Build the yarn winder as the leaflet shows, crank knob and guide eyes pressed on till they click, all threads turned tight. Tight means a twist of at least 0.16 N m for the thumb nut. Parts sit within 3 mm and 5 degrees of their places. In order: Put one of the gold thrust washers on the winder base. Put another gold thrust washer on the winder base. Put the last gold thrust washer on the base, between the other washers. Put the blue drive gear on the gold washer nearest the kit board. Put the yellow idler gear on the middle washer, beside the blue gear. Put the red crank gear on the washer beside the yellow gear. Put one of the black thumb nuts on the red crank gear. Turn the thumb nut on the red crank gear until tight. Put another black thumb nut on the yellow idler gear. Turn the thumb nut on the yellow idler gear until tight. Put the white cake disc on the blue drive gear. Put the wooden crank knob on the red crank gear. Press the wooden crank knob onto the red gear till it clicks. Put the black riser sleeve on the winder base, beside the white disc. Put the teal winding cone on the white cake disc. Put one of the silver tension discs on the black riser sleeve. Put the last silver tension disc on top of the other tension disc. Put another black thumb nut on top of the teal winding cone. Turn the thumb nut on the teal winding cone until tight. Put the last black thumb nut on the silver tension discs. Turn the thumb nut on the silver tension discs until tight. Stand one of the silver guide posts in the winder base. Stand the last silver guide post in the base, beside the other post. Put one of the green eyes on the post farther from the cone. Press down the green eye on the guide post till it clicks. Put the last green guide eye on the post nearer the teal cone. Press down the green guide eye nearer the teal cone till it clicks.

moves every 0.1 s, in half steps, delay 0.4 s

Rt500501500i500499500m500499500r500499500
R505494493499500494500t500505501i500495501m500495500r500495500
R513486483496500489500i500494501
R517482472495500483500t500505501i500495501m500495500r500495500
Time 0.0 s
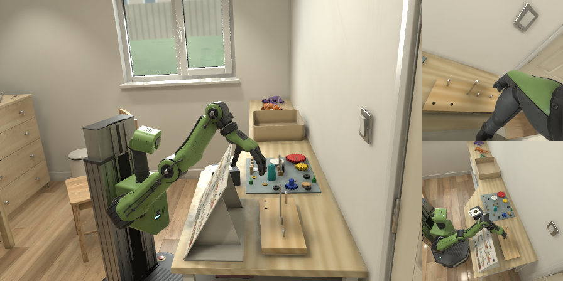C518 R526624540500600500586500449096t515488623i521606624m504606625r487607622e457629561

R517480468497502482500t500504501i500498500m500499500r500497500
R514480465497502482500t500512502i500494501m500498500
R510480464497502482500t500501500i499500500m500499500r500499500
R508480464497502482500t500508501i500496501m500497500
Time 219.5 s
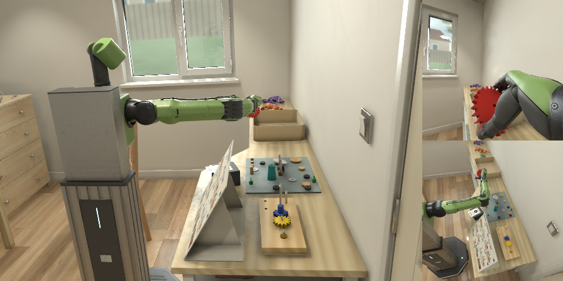C518 R542617721484565574561447559091t514494624i521602625m503597626r487595622e515587601

B437499517
B444499516
R501500501 B451499515
B460499511
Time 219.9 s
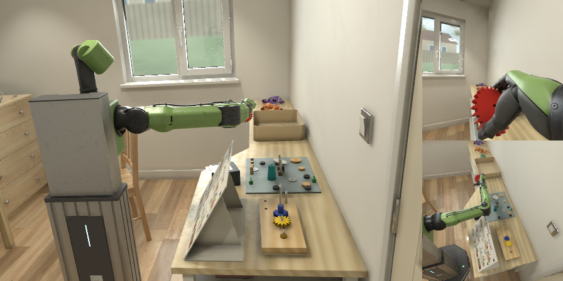C518 R529616698479565573557447563091t514494624i521602625m503597626r487595622e511587575

Rt500529502 B469499509
B480500505
B490500501
B498500496
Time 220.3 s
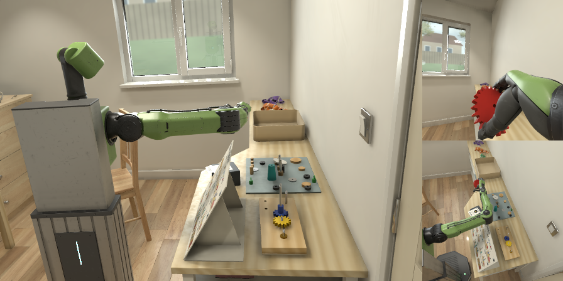C518 R523616683476565572554447565091t514494624i521602625m503597626r487595622e509587562

B500500489
R498500501 B500500478
R500498497 B499500466
B499500456
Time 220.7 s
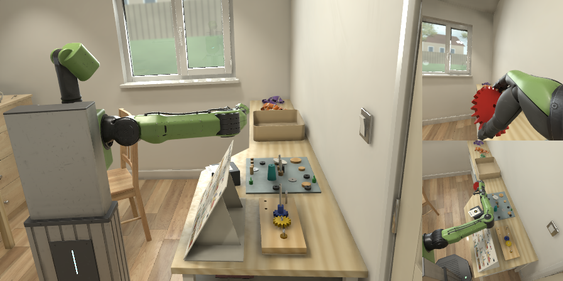C518 R521616676475565572553447566091t514493624i521602625m503597626r487595622e509587555

R503500497 B499500447
B499500440
B499500432
B498500426
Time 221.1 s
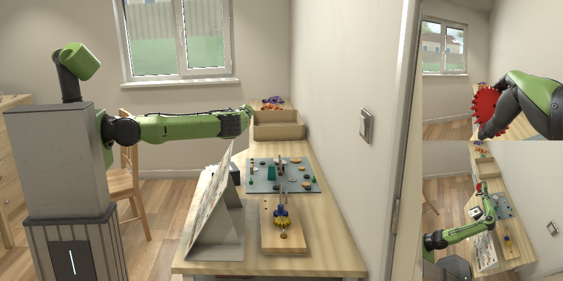C518 R529617669479565573557447563091t514493624i521602625m503597626r487595622e510587548

R501496498 B498500421
B498500417
R500498500 B498500414
B498500414
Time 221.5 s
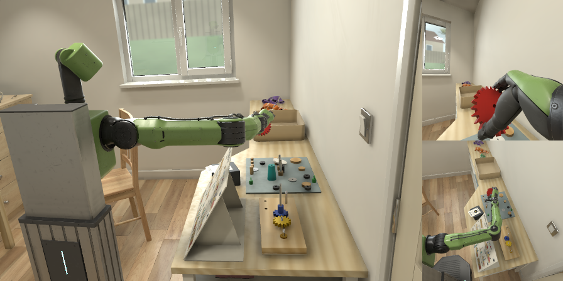C518 R550617642491565576567447553091t514493624i521602625m503597626r487595622e512587526

B498500414
B498500417
B498500420
B498500425
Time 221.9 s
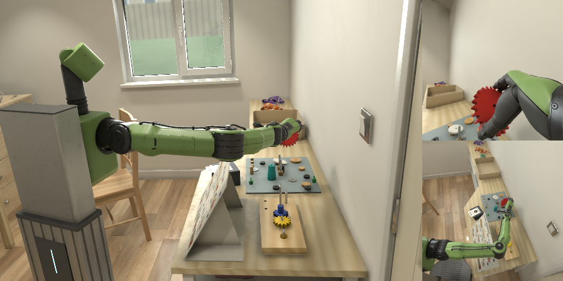C518 R572617599509565576577447536091t514493624i521602625m503597626r487595622e508587496

B499500430
B499500437
Rt501529501i500490502r499493501 B499500445
B498500455
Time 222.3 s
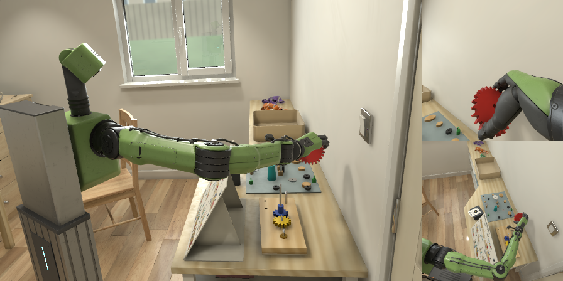C518 R584617546528565571584447515091t514493624i521602625m503597626r487595622e493587460

R498498504 B499500464
B499500474
B500500485
R498500504
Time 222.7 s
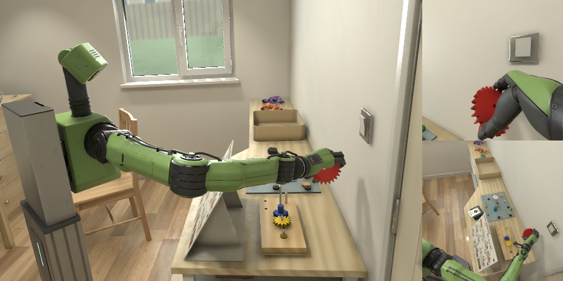C518 R584617514539565565585447501091t514493624i521602625m503597626r487595622e483587446

Rt498529501i500489503m502488500
hold
hold
hold
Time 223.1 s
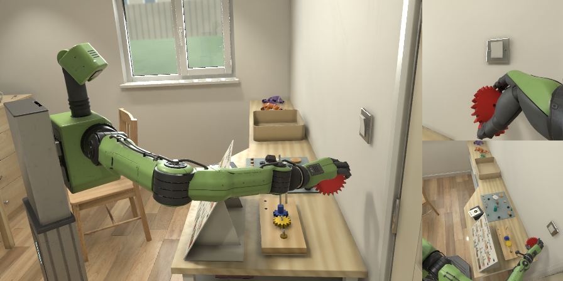C518 R582616498544565562585447494090t516494624i521602625m503597626r487595622e476587438

R489516507488492501500
R479534514478484502500t498529501i501490502
R472542519472478503500
R472542517472478505500
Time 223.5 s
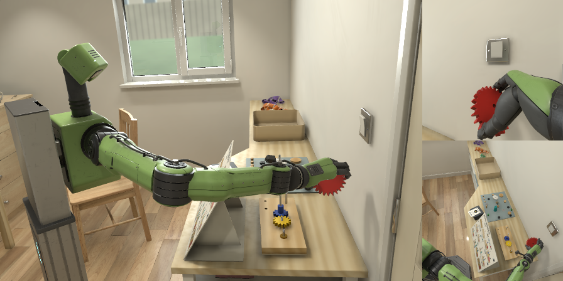C518 R582617498544565562585447495091t515493624i520602625m504596626r487595622e476587438

R471540515470478505500
R471542515470478505500
R469542515472476503500
R471542515472476503500
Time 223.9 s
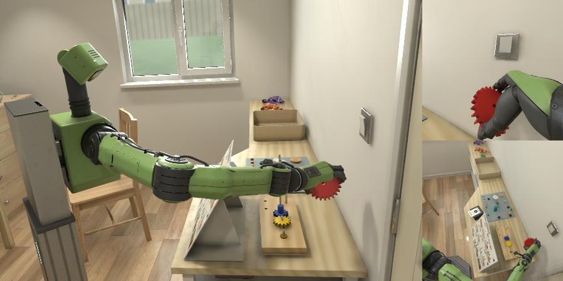C518 R578624501537574556585449512091t514493624i521602625m504596626r487595622e477582439

R471542513472476505500
R471542513472478505500
R469542513474478505500
R469542513474476505500
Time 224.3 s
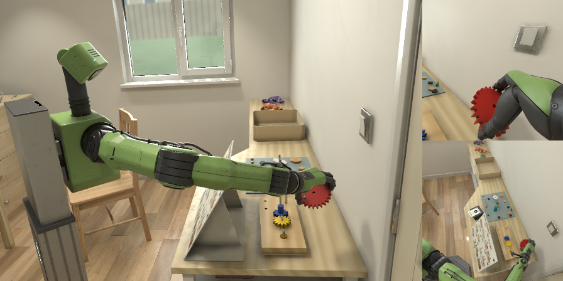C518 R572632503527584547583455532091t514493624i521601625m504596626r487595622e479577441

R469542511472476505500
R469544511472476505500
R467544512474476505500
R467546514474476505500
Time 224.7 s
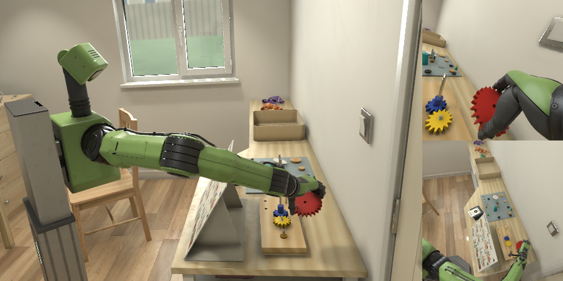C518 R566641505518592533578466553091t514493624i521601625m504596626r487595622e482572445

R467548514474478505500
R467548514476480505500
R469542511482486504500
R475532509488492503500
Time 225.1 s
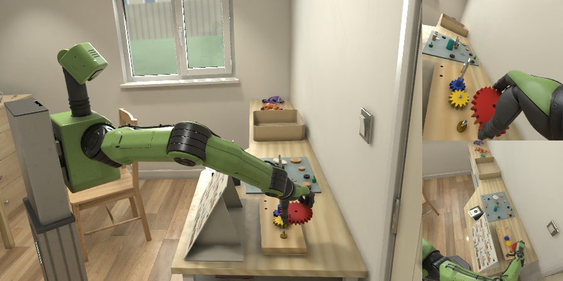C518 R559650507510598518568480571091t514493624i521601625m504596626r487595622e486567451

R485518506
hold
hold
hold
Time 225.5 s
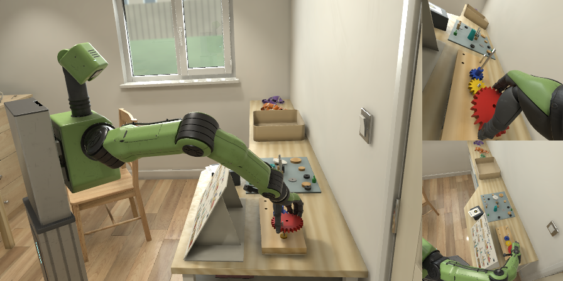C518 R552660508506600503558494581091t514493624i521601625m504596626r487595622e490565459

R502500500502504502500
R502500502502510502500
R502500502504514504500t500530501i501492502m500489499r500493501
R502500502504516504500
R502504500504516504500
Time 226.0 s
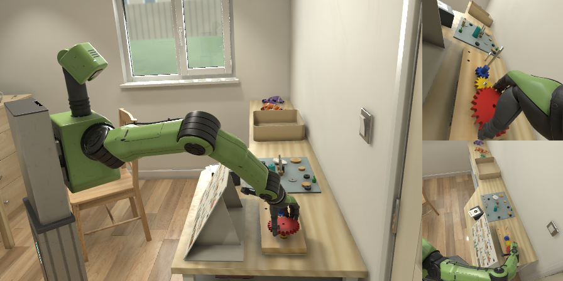C518 R550662509505600500557497582091t514493624i521601625m504596626r487595622e491565460

R500508500502516502500
R500508502502514500500
R500508502500512500500
R500508502500510500500
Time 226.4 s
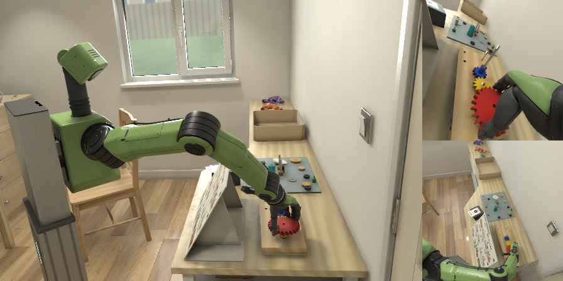C518 R550663509503600503565496576091t515493624i521602625m504596626r488595622e491565460

R500508502500512500500
R500508500500512498500
R500508500500514500500
R500510500500514500500
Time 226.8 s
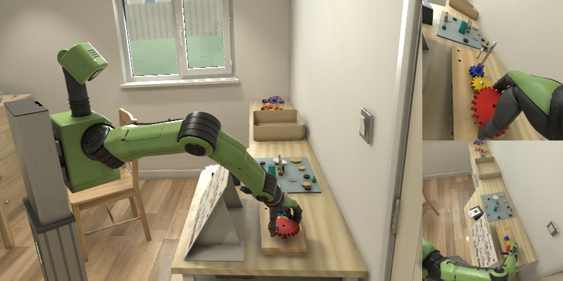C518 R551664509503600503572496569091t515493624i521602625m504596626r488595622e492565461

R500510502500516500500
R500510502500516500500
R500510502498514500500
R500510500498512500500
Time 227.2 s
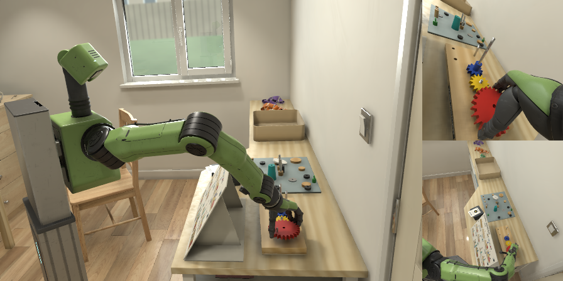C518 R551666509503600504577495564091t515493624i521602625m504596626r488595622e492565461

R500510502498510500500
R500508500498508500500
hold
hold
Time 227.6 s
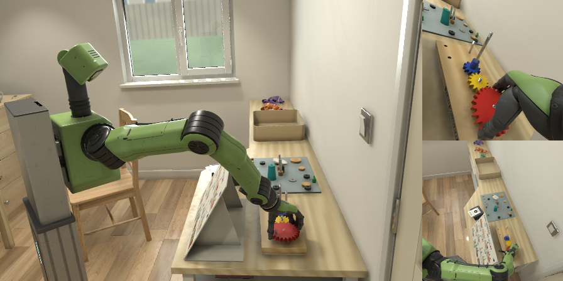C518 R551668509503600503583495555091t515493624i521602625m504596626r488595622e493565464

hold
R500498502
Rt500522502i501494502m501492500r499496501
Rt500507501i500498501m500497500r500499500
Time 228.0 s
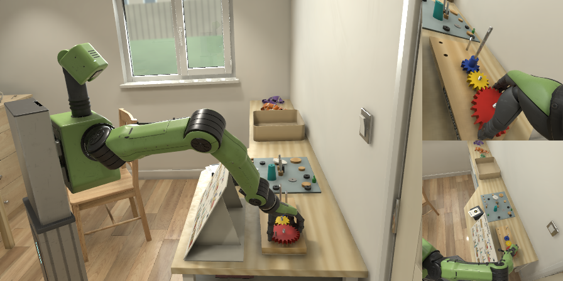C518 R551670509504600502586496550091t515493624i521602625m503596626r488595622e495565466

Rt500499500i500501500m500501500r500501500
Rt500498500i500502499m500502500r500502500
Rt500497500i500503499m500503500r500503500
Rt500497500i500505498m500504500r500504500
Rt500492497i500508496m500512498r500511498
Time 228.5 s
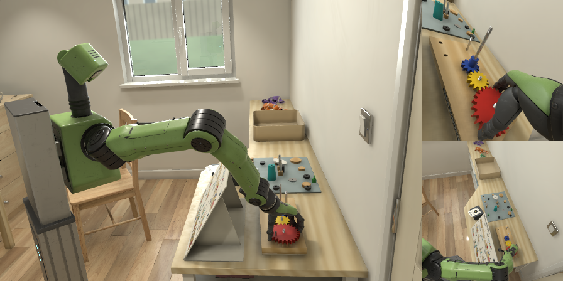C518 R551670509504600502586496550093t515492623i521603625m503597626r488596622e495565467

Ri500504498r500511498
Rt500496498i500502499m501507498
Rt501500500m501501499
R500498500500498500500t500502501
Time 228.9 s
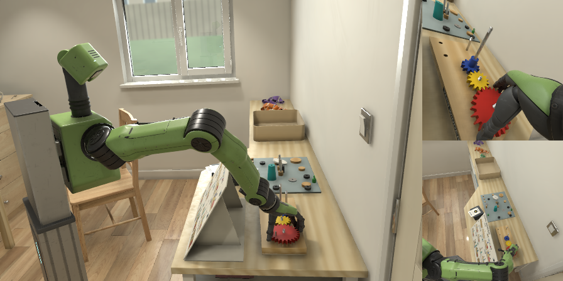C518 R551670510504600502586496550096t515488623i521606624m503601626r488600622e495565467

R498488500500486500500
R498478498500474500500t500501500
R500472498500466500500
R500472498500464500500
R498474498500464500500
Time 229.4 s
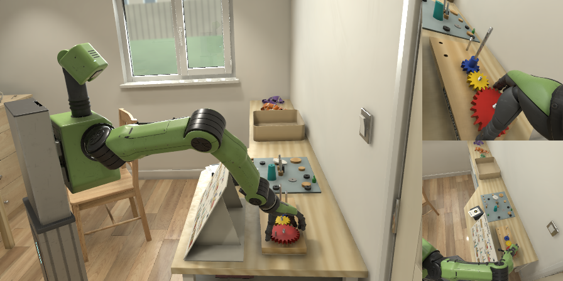C518 R551670510504600502586496552096t515484621i521605625m504609624r488610620e494565466

R500472498500464500500
R515462490500470500500
R530452481500474500500
R547442467500482502500
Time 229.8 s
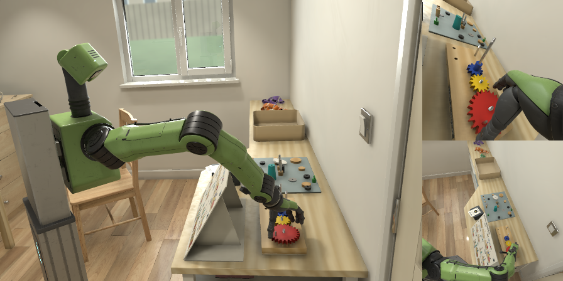C518 R551665509503600503573496568096t515485621i521604625m504609624r488610620e492565462

R556432458498488502500
R555426454498494502500
R547428455498496502500
R538436460496496502500
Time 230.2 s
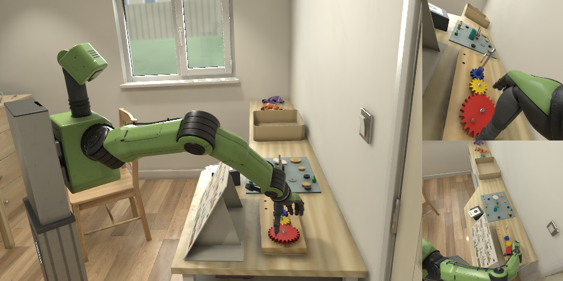C518 R554658507503600503556496582096t515485621i521604625m504609624r488610620e491564460

R528444465
R521454472496498500500
R516464478
R509480489498500500500
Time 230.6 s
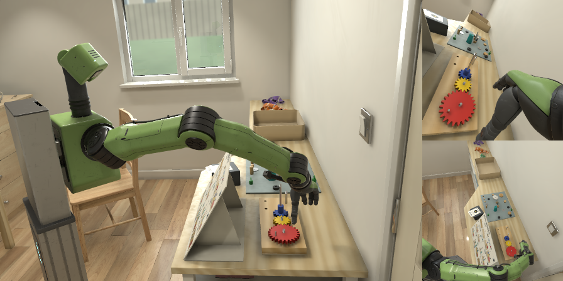C518 R564643498501600503551497586096t515485621i521604625m504609624r488610620e492562463

hold
R500500500
hold
hold
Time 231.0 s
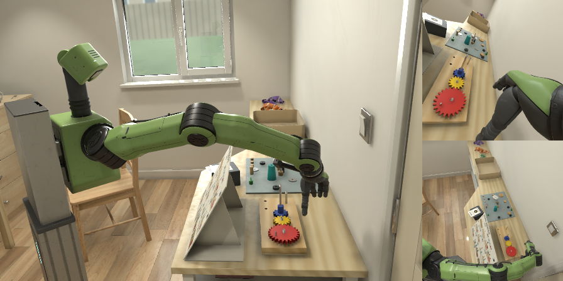C518 R569633492500600501549499587096t515485621i521604625m504609624r488610620e492560465

B500500505
B500500516
B499500530
R501500506 B499500542
B499500552
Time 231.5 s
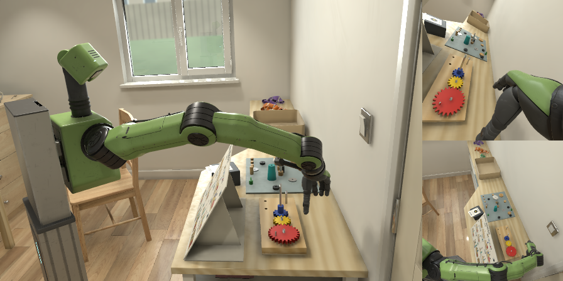C518 R569633491500600500550500587096t515485621i521605625m504609624r488610620e492560465

B499500561
R500500504 B499500569
B499500575
B499500580
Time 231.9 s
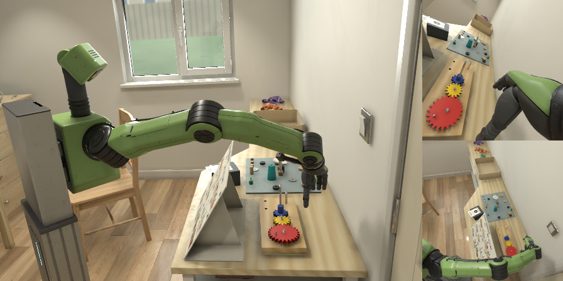C518 R571633505500600501543500590096t515485621i521605624m504609624r488610620e496560473

B498500582
B498500584
R498498499 B499500583
R498498499500498500500 B499500580
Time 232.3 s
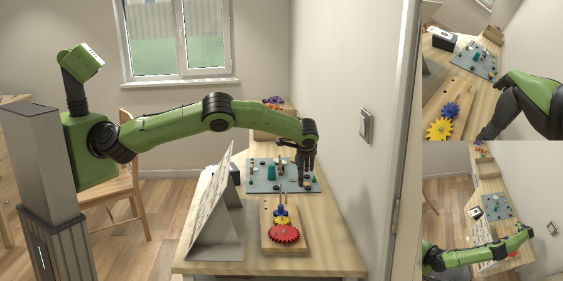C518 R571633541500600500526500597096t515485621i521605624m504609624r488610620e504560496

B499500575
B499500568
B499500560
B499500551
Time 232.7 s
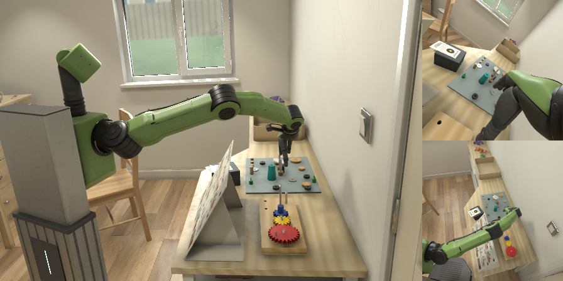C518 R562633585500600500502500600096t515485621i521605624m504609624r488610620e507560525

R501500498 B499500541
B499500528
R502500497 B500500516
R504500495500502500500 B503500506
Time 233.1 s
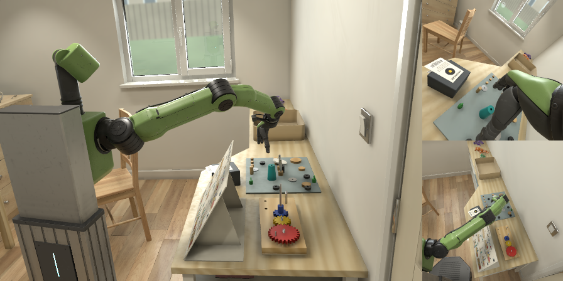C518 R546633619500600500482500598096t515485621i521605624m504609624r488610620e504560550

B511500503
B524500505
B539500510
B551501514
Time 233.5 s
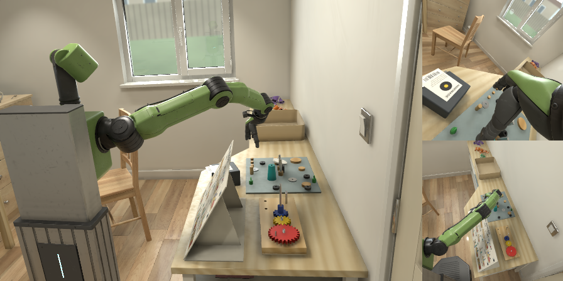C518 R537633634500600500473500596096t515485621i521605624m504609624r488610620e502560561

B559501516
B564501517
B566501516
B564501517
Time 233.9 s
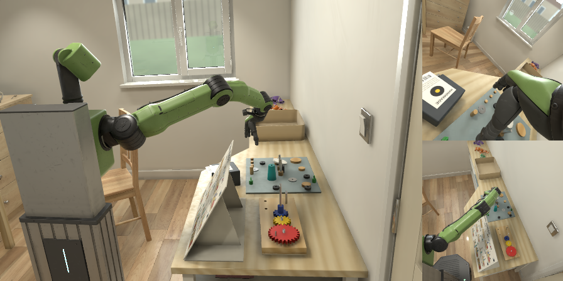C518 R537632647500600500472500596096t515485621i521605624m504609624r488610620e503560578

B559501515
B552501514
B541500511
B527500507
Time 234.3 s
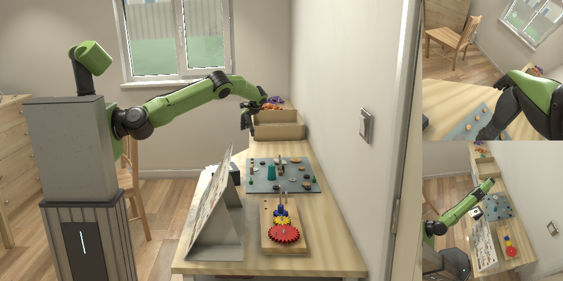C518 R535633677500600500468500595096t515485621i521605624m504609624r488610620e503560602

Ri500503498 B513500503
hold
hold
hold
